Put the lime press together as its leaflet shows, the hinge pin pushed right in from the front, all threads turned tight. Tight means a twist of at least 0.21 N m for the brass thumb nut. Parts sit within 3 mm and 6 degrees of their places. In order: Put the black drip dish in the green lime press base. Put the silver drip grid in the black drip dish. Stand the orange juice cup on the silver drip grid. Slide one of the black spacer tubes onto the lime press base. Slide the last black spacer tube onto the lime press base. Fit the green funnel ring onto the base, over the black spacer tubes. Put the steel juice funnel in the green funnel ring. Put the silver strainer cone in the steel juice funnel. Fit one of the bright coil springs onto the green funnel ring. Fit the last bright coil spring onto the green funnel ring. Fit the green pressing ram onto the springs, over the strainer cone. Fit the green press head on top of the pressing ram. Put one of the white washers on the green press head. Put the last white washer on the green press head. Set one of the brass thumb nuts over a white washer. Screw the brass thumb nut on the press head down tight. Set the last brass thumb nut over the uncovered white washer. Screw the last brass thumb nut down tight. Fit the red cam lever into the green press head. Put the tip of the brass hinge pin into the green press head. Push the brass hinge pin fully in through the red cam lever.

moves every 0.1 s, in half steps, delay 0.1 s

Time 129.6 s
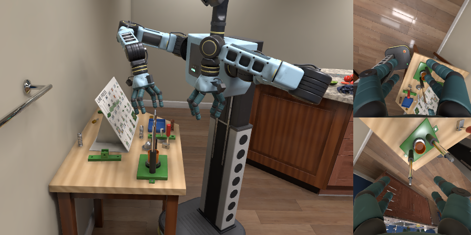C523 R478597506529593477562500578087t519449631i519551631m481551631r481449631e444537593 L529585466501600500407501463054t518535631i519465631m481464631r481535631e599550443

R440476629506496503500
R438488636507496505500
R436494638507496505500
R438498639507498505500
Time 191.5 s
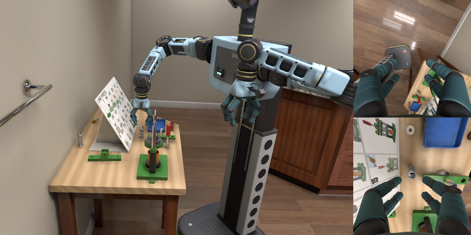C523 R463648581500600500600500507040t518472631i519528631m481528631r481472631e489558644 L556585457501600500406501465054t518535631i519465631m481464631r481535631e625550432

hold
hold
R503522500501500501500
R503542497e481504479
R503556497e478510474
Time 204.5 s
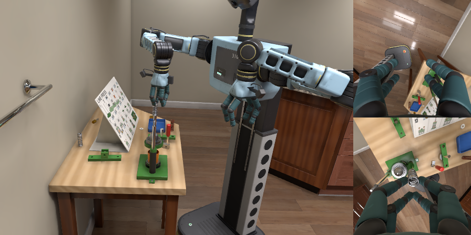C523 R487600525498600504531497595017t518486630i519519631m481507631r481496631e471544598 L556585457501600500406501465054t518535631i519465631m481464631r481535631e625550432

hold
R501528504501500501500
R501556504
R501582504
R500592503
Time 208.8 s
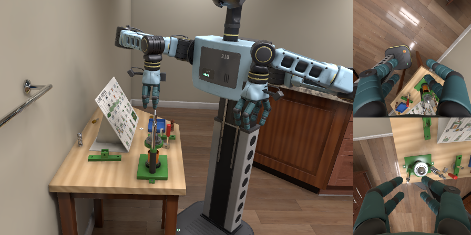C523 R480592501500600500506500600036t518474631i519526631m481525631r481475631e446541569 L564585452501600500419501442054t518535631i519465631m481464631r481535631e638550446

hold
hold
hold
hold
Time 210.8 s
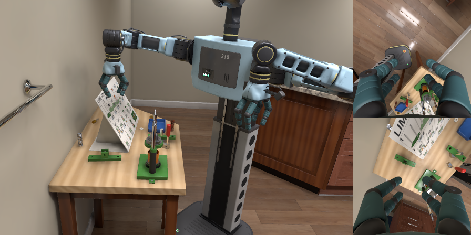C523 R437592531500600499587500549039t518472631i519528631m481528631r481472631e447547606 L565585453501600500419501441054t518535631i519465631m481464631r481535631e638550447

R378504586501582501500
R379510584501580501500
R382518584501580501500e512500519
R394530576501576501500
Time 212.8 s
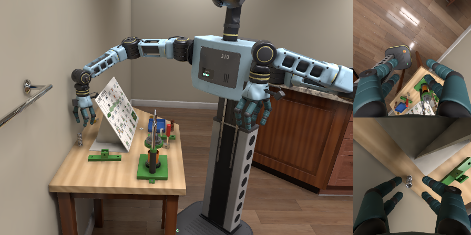C523 R396642557501600500573499431039t518472631i519528631m481528631r481472631e447558607 L564585453501600500419501441054t518535631i519465631m481464631r481535631e638550447

R487524501500532500500
R494514500
hold
hold
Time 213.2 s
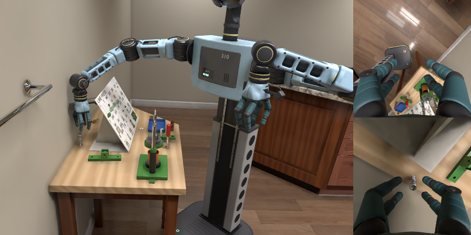C523 R394647557501600500557500418039t518472631i519528631m481528631r481472631e446560603 L564585453501600500419501441054t518535631i519465631m481464631r481535631e638550447

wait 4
R503498500
hold
hold
R502520496500502503500
R503540492
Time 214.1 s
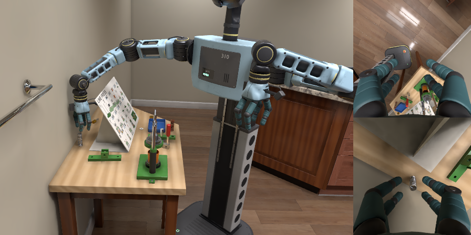C523 R394648557500600500556500417039t518472631i519528631m481528631r481472631e446560603 L564585453501600500419501441054t518535631i519465631m481464631r481535631e638550447

R503556492
R502554496
R501538499
hold
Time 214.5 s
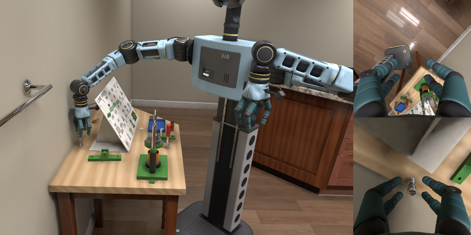C523 R394655556500600500556500417039t518472631i519528631m481528631r481472631e445563599 L564585453501600500419501441054t518535631i519465631m481464631r481535631e638550447

R503508500
Rt500505500i500495500m500495500r500505500
hold
Rt500506500m500495500r500505500
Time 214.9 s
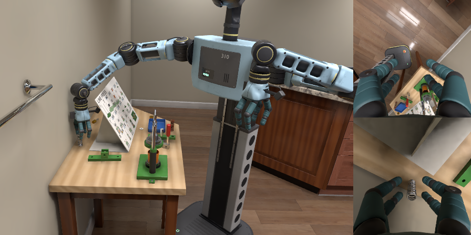C523 R394658556499600500556500417038t518474631i519527631m481527631r481473631e445564598 L565585453501600500419501441054t518535631i519465631m481464631r481535631e638550447

Rt500506500i500495500m500495500r500505500
Rt500506500m500495500r500505500
Rt500506500i500496500m500495500r500505500
Rt500506500i500496500m500495500r500505500
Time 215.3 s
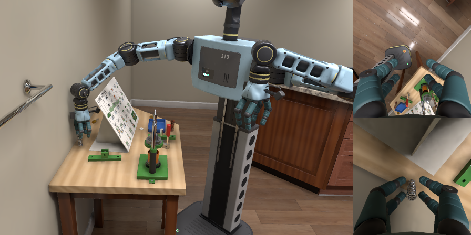C523 R394658556499600500556500417024t518481631i519521631m481521631r481479631e445564598 L564585453501600500419501441054t518535631i519465631m481464631r481535631e638550447

Rt500506500i500496500m500495500r500505500
Rt500506500i500496500m500498500r500501500
Rt500506500i500496501m500500499
Rt500506499i500496500m500500499
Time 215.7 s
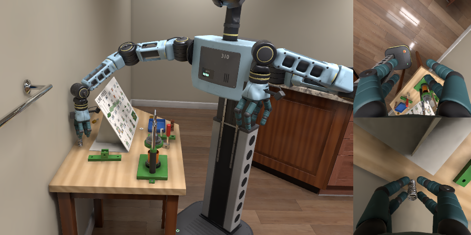C523 R394658556499600500556500417012t518489631i519517631m481518632r481482632e445564598 L564585453501600500419501441054t518535631i519465631m481464631r481535631e638550447

Rt500505500i500495500
Ri500494500
Ri500495500m500500501
Ri500495500m500500501
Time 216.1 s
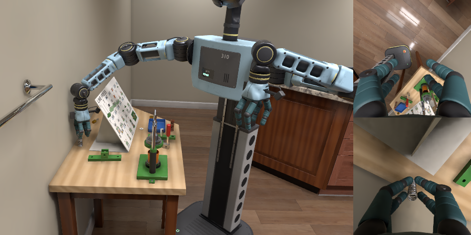C523 R394658556499600500556500417000t518495631i519511631m481518631r481482631e445564598 L564585453501600500419501441054t518535631i519465631m481464631r481535631e638550447

Ri500494500m500499500
Rt500503498i500496498m500496498r500505498
Rt500505498i500495497m500494498r500506498
hold
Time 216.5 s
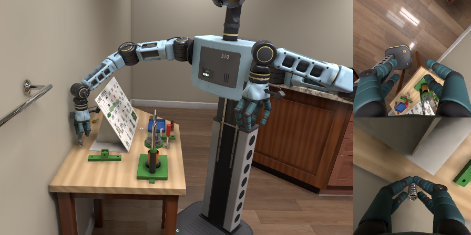C523 R394658556499600500556500417000t518495631i519508632m481518631r481483631e445564598 L564585453501600500419501441054t518535631i519465631m481464631r481535631e638550447

hold
hold
Ri500495498
hold
hold
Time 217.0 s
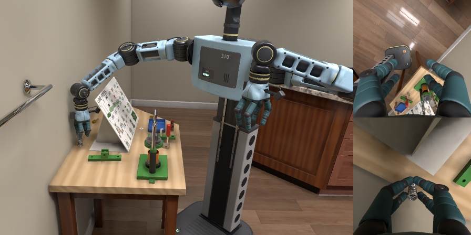C523 R394658556499600500556500417000t518496631i519509631m481518631r481483631e445564598 L564585453501600500419501441054t518535631i519465631m481464631r481535631e638550447

Rt500503499i500496498
hold
hold
Rt500502498
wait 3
R507486502500490500500
R511470500500480500500
R514448501500472500500
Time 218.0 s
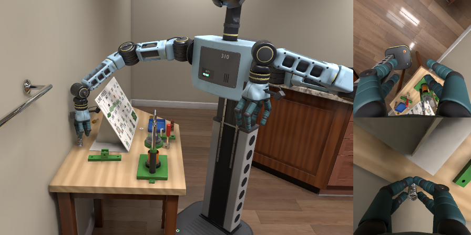C523 R394657556499600500557500418000t518496630i519509631m481518631r481483631e445564599 L564585453501600500419501441054t518535631i519465631m481464631r481535631e638550447

R514430501500468500500
R510412502500462500500
R506400500500454500500
R503394500499450499500
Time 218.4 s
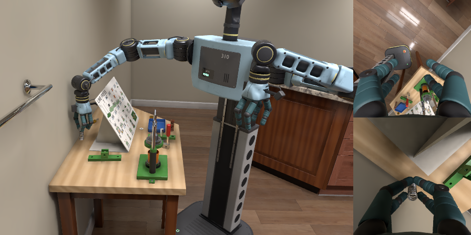C523 R396646556499600500571501429000t518496630i519509631m481518631r481483631e446560604 L564585453501600500419501441054t518535631i519465631m481464631r481535631e638550447

R503392500501452499500t500502499
R503394497501466499500i500497498
R505396493501476499500
R509398475499476499500
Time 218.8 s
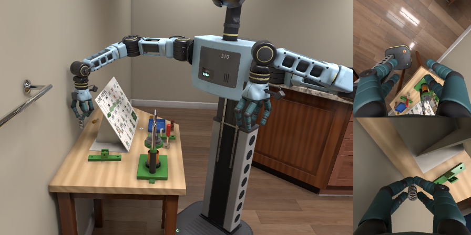C523 R396630556499600500585501448000t518496630i519509630m481518631r481483631e448555609 L564585453501600500419501441054t518535631i519465631m481464631r481535631e638550447

R516398455500468497500
R521396437501458499500
R526392427501452499500e486470461 Le499502499
R530392423500448500500
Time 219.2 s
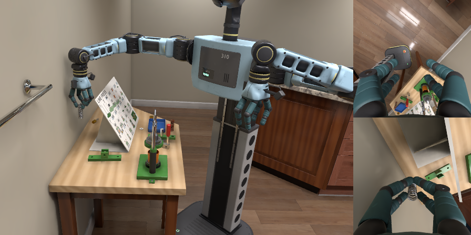C523 R398614549500600499593500463000t518496630i519509630m481518631r481483631e447552608 L564585453501600500419501441054t518535631i519465631m481464631r481535631e638550447

R533390421500446500500
R540394422500446500500
R547398424500448500500
R561404425500448500500
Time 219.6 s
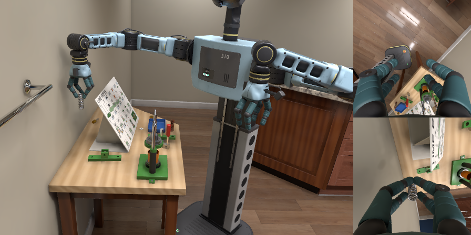C523 R403598537500600500600500491000t518496630i519509630m481518631r481483631e445548602 L564585453501600500419501441054t518535631i519465631m481464631r481535631e638550447

R572412425500448500500
R588422430500448500500
R597434435501446499500
R609446441500446497500
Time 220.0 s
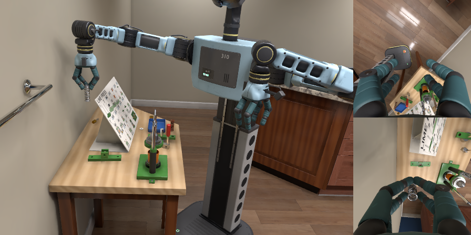C523 R414584525499600500598501519000t518496630i519509630m481518631r481483631e444543595 L564585453501600500419501441054t518535631i519465631m481464631r481535631e638550447

R617456447500448497500e500476467
R624466451499448499500
R628472456500448500500
R631478456500448500500
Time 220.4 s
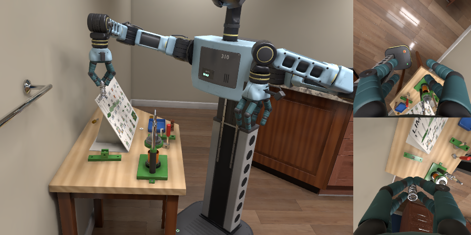C523 R432577516500600500589500546000t518496630i519509630m481518631r481483631e444540590 L565585453501600500419501441054t518535631i519465631m481464631r481535631e638550447

R632478457500448497500
R632482457500448497500
R630484459500446497500
R630492459500446497500e507480437
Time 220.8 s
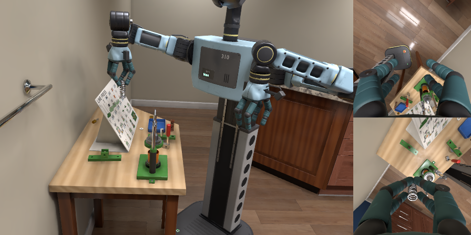C523 R452574509499600500572500569000t518496630i519509630m481518631r481483631e444537584 L565585452501600500419501441054t518535631i519465631m481464631r481535631e638550447

R628502458500448497500
R618516462500452497500
R602532469499456499500
R579554476499458499500
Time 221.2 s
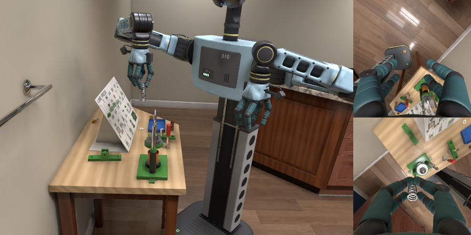C523 R471574502499600501550500586000t518496630i519509630m481518631r481483631e445534574 L565585452501600500419501441054t518535631i519465631m481464631r481535631e638550447

R556570484499462499500
R533576491499472499500
R517572498
R507550502
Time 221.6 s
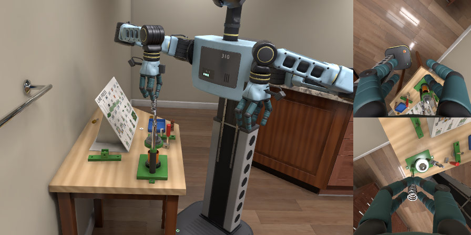C523 R480585499499600500533500594000t518496630i519509630m481518631r481483631e446537567 L565585452501600500419501441054t518535631i519465631m481464631r481535631e638550447

hold
hold
hold
hold
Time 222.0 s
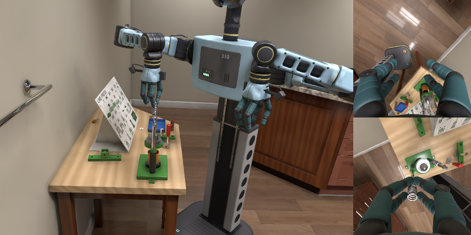C523 R480590499500600500531500595000t518496630i519509630m481518631r481483631e445540567 L565585452501600500419501441054t518535631i519465631m481464631r481535631e638550447

hold
hold
R498500504
hold
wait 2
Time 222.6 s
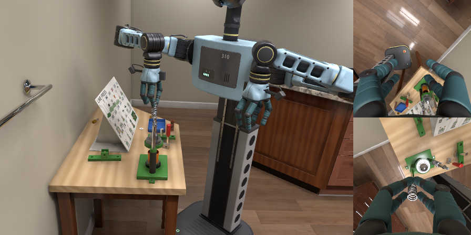C523 R480590499500600500531500595000t518496630i519509630m481518631r481483631e445540567 L565585452501600500419501441054t518535631i519465631m481464631r481535631e638550447

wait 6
R501500504501500499500
R501502507
R501504507
R501508504501500499500
R501510504
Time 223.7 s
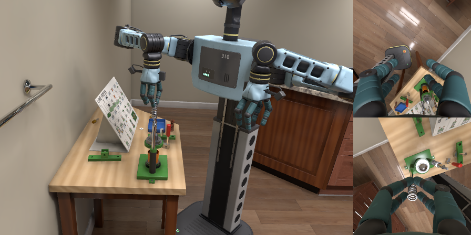C523 R480590500500600501531499595000t518496630i519509630m481518631r481483631e445540567 L565585452501600500419501441054t518535631i519465631m481464631r481535631e638550447

R500512503
R500512503
R500514503
R501514501
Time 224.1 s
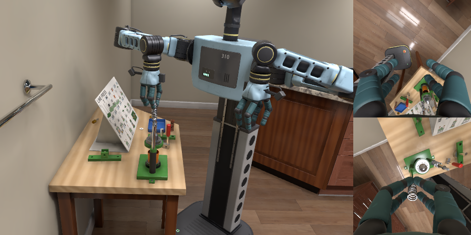C523 R480592500501600501531499595000t518496630i519509630m481518631r481483631e445541567 L565585452501600500419501441054t518535631i519465631m481464631r481535631e638550447

R501514501
R501512501
R500512503
R501512504
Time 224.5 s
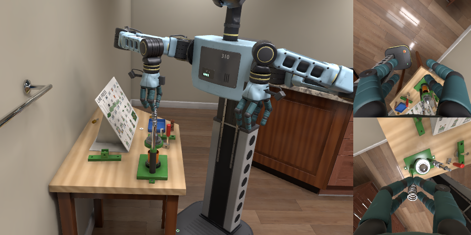C523 R480594500501600501531499595000t518496630i519509630m481518631r481483631e445542567 L565585452501600500419501441054t518535631i519465631m481464631r481535631e638550447

R501512504
R501512504
R500512503
R500512503
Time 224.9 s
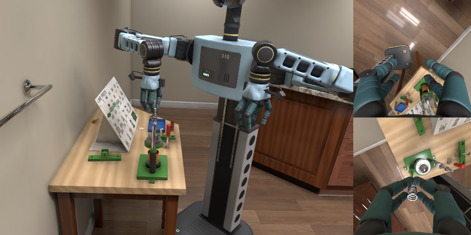C523 R480596500501600501531499595000t518496630i519509630m481518631r481483631e445543567 L565585452501600500419501441054t518535631i519465631m481464631r481535631e638550447

R500514503
R500514503
R500512503
R501508501
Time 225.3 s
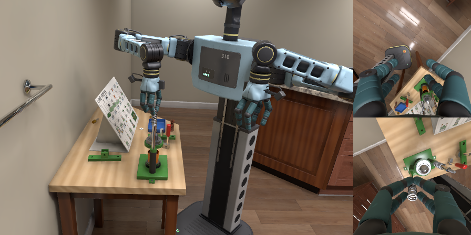C523 R480599500501600501531499595000t518496630i519509630m481518631r481483631e445544567 L565585452501600500419501441054t518535631i519465631m481464631r481535631e638550447

hold
hold
hold
R501500504
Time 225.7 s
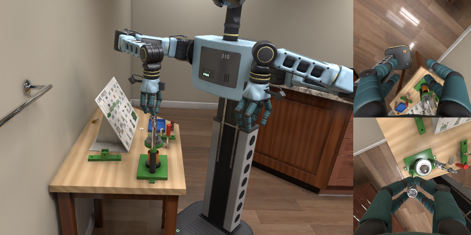C523 R480599500501600501531499595000t518496630i519509630m481515630r481486630e445545567 L565585452501600500419501441054t518535631i519465631m481464631r481535631e638550447

hold
hold
hold
R500528503
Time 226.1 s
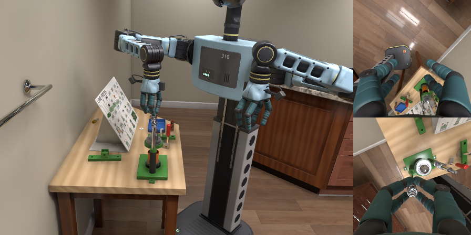C523 R480600500501600501531499595000t518496630i519509630m481514630r481486630e445545567 L565585452501600500419501441054t518535631i519465631m481464631r481535631e638550447

R500558503e499518499
R498582504
R497592503497500500500
R496596504
